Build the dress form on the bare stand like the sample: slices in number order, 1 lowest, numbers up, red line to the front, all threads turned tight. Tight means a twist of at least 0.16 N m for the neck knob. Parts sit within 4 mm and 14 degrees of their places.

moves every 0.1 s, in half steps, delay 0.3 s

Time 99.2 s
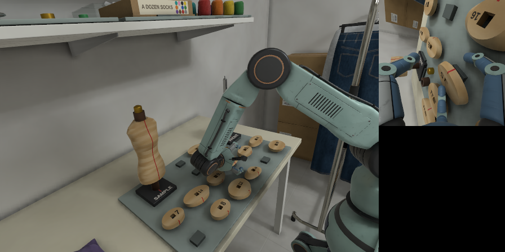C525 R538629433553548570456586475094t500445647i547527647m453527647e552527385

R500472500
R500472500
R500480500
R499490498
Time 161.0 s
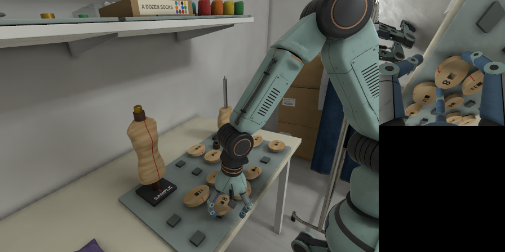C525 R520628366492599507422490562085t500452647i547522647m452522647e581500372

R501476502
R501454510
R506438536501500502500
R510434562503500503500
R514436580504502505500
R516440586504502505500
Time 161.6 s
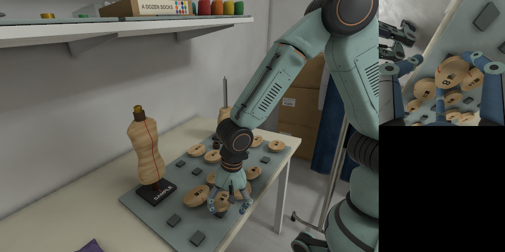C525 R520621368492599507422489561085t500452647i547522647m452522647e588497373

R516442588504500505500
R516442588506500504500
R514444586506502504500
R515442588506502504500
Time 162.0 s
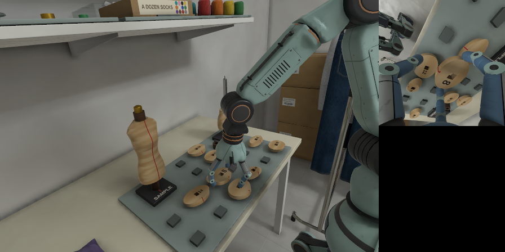C525 R523607386488599509423485562085t500452647i547522647m452522647e601493374

R515442588506502504500
R515444588506502504500
R515444588506502504500
R515442588506502504500
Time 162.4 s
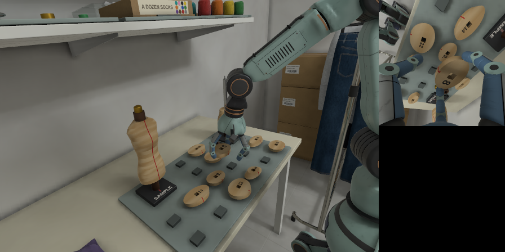C525 R527594405484598512424480562085t500452647i547522647m452522647e609491373

R515444588506502504500
R515444588506502504500
R516444586506502504500
R516444586506500504500
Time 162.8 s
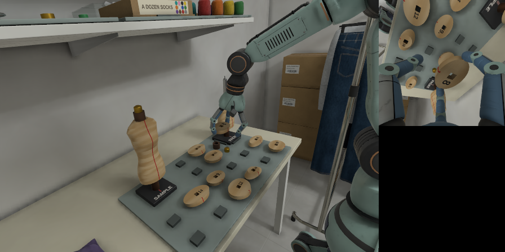C525 R530583423481597515425476562085t500452647i547522647m452522647e611491372

R515444588504500505500
R515444588504502505500
R515444588506502504500
R516444586506502504500
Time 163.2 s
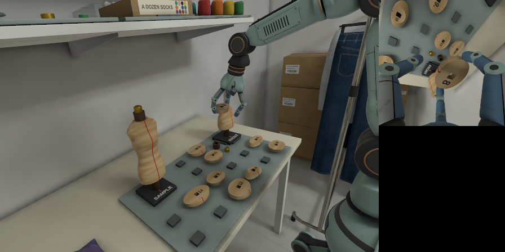C525 R534569444477596519427470561085t500452647i547522647m452522647e608492375

R516444588506502504500
R515446588506502504500
R515452588506502504500
R515462590504502505500
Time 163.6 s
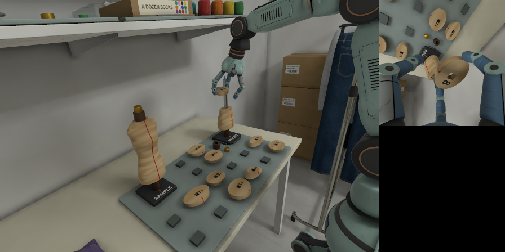C525 R537556464474594522429466561085t500452647i547522647m452522647e604494382

R515478588503500503500
R514490586503500503500
R512504576
R511512560503502501500
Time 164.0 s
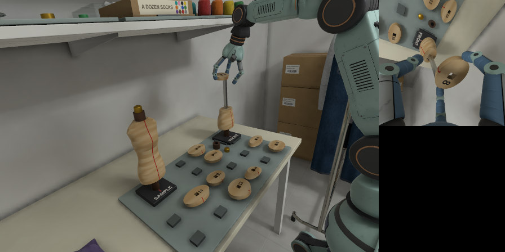C525 R540547481471593524430462561085t500452647i547522647m453522647e600498391

R502518535
R496520512
R496514501
R501504497
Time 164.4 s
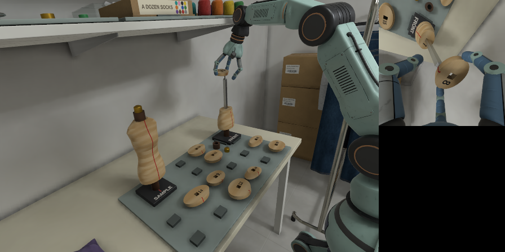C525 R543547498470592526431461561085t500452647i547522647m452522647e597505404

R508492493
R513484489
R516486486499500498500
R516494486
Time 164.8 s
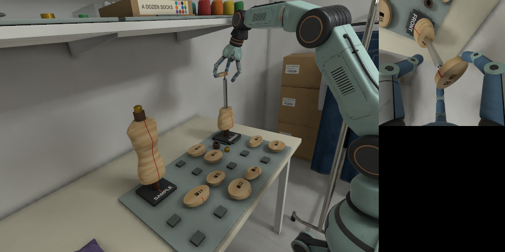C525 R543549499470592526431460561085t500452647i547522647m453522646e597505405

R509498490499500498500
hold
hold
hold
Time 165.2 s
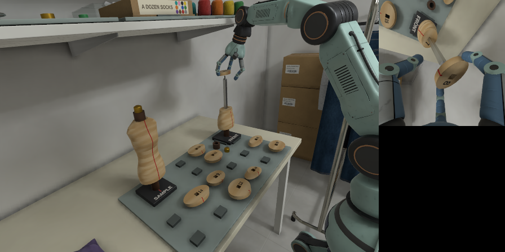C525 R546547496471592526431461561085t500452647i547522647m453522646e598503402

hold
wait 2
R502512499500498500500
R503524501501496502500
R501532502
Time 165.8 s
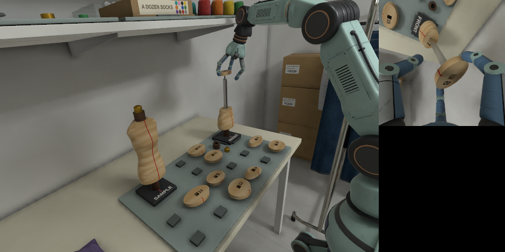C525 R546547496472592526431462561085t500452647i547522647m453522646e598503402

R500536500
R499542498
R499550498
R500570500
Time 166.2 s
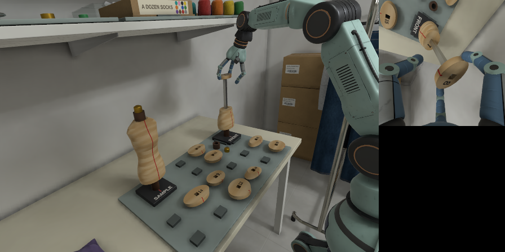C525 R546554496470592526430461559085t500452647i547522647m453522646e599503401

R500588500
R500598500
R500600500
R500588500
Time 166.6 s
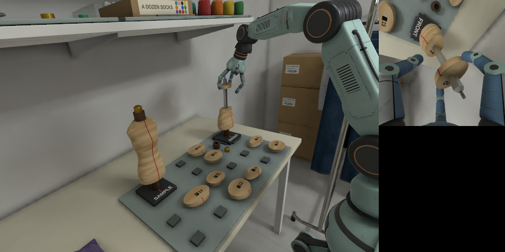C525 R546569496470592525430461560085t500452647i547522647m453522646e599503401

R500572500i488497499m512497499
R500550500t500497500i493500500m507500500
R499530498t500490500i501505500m499504501
R499514498t500486500i507508500m493508500
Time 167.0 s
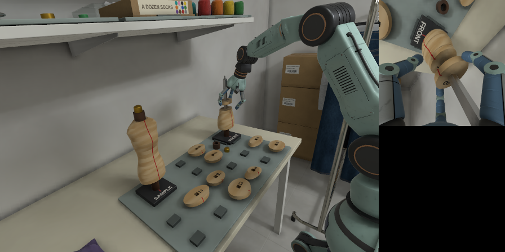C525 R546589496470592526430461560085t500452647i547522647m453522646e597505404

Ri507508500m493508500
Ri506507500m495506500
R500500500i502503500m498503500
Rm500501500
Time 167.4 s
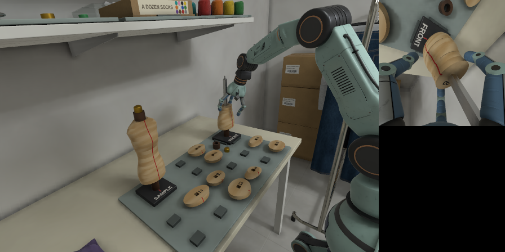C525 R546593496470592526430461559104t500440647i552528647m447529647e596506405

R505496496
R511490490499498498500
R527478473501494496500
R539470454504488492500t500506500i496497500m504498500
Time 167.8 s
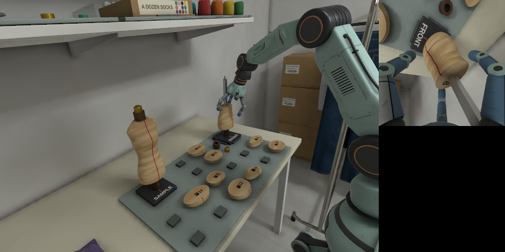C525 R547592496470592526430461559109t500438647i554531647m446531647e597505405

R535474430503478486500t500511500i491494500m510495500
R521488412503468478500t500507500i496498500m504498500
R493508409501460474500t500501500i497498500m503498500
R469528413499456473500t500497500i497498500m503498500
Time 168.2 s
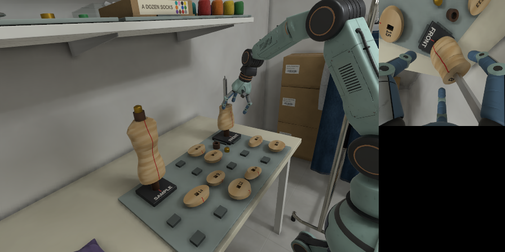C525 R553588488473593525424463554103t500441647i552530647m448530647e600501399

R458538417499456473500t500499500i496498500
R453540417501456472500t500502500m503498500
R451542416499456473500t500504500
R451542418499456473500
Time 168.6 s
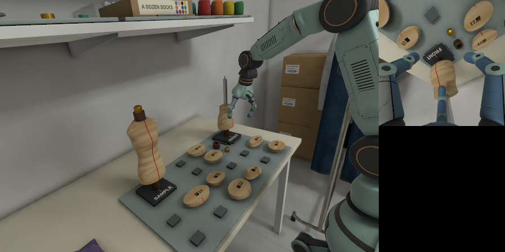C525 R549592466486597519404482523092t500444647i546526647m454527647e600497388

R451542418499456473500i496498500m504498500
R452540419499458473500t500499500i500500499m500500499
R451542418499456473500t500504499i495497499m505497499
R451544418499456475500t500501500i501501500m499501500
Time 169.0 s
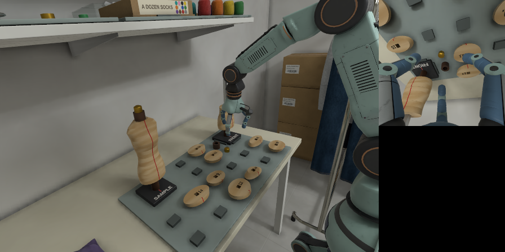C525 R539601448501599517401503490086t500448647i544525647m456525647e595498387

R453544417499456475500
R453542417499456473500t500499500
R455540421499460475500
R457536428501464478500m499500500
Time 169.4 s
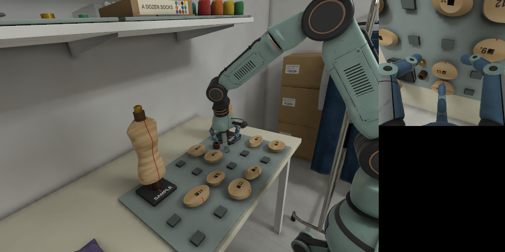C525 R528611430515597520412522458084t500449647i543525647m457525647e584502386

R471528449498472484500
R483516470499484490500
R493508486499492496500
hold
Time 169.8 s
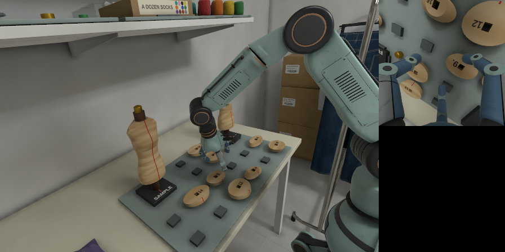C525 R520618416525593526430536438085t500449647i544526647m456525647e573507384

hold
R500500500
R500502500
R501516502
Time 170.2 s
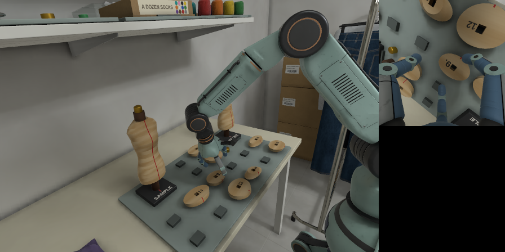C525 R519619413526593526435537434085t500449647i544526647m456525647e570509382

R501530504
R501536502
R500536500
R500532500
R501524502t500506500i495497500m505497500
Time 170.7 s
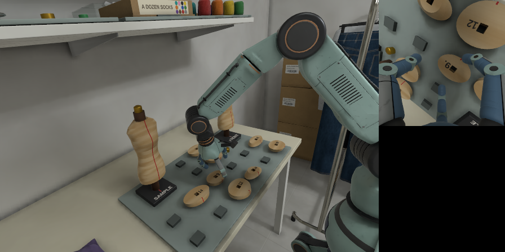C525 R519624414526593526435537434085t500449647i544526647m456525647e567511383

R501514502t500512500i490494500m510494500
R500506500t500512500i490494500m510494500
Rt500504500i497498500m503498500
R500502500t500499499i496499499m504499499
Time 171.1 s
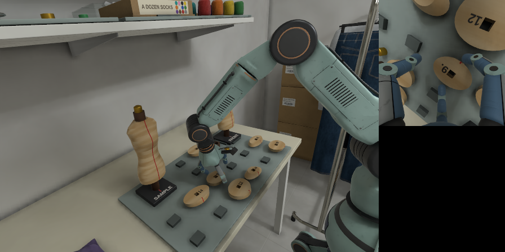C525 R519630414526593526435537434080t500452647i541524647m459524647e565513384

R500502500t500502499i491496498m509497498
Rt500505498i488495497m512495497
Rt500505499
R500498500i489497498
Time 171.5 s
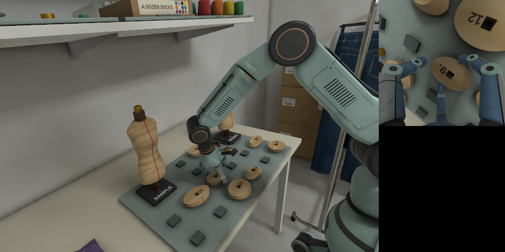C525 R519631414526593526435537434070t500459646i539521647m461520647e564514384

R500496500
R500492500
R500486500
R500482500
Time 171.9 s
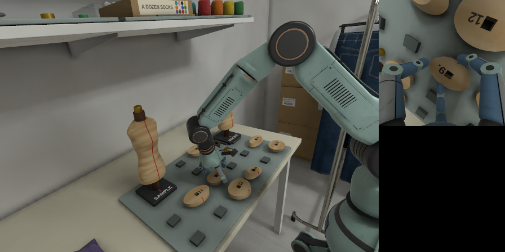C525 R519631414526593526435537434064t500464645i538518646m462518646e564514384

R500478500
R500476500
R500484500
hold
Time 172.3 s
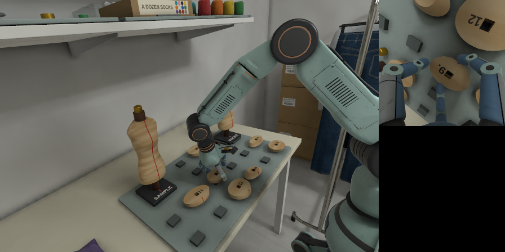C525 R519627414526593526435537434064t500465645i538518646m462518646e566512384

hold
hold
hold
R500494481
R500488458
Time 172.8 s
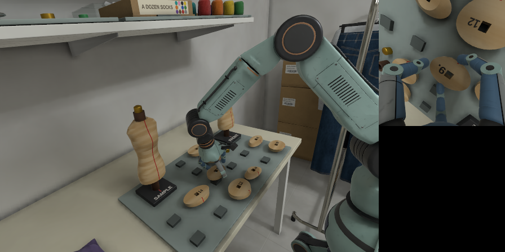C525 R519625414526593526435537434064t500465645i538518646m462518646e567511383

R498490430500498500500
R498496411
R498500401498498501500
R498500401498496501500
